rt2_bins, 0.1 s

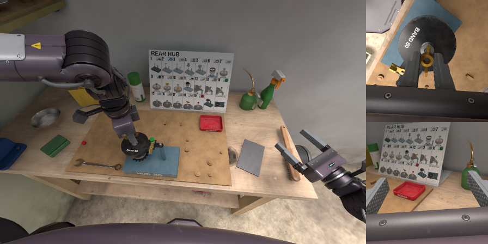R 414 -334 214, 86 51 0, 51 -86 0, 110. L 390 198 214, 0 0 -100, 88 48 0, 18. Base. Camera 130 4 623, 63 5 -78, 8 -100 0

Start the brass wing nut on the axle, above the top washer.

0 128 128 128 128 128 128 0 128 128 126 128 128 128 232 128 128 128
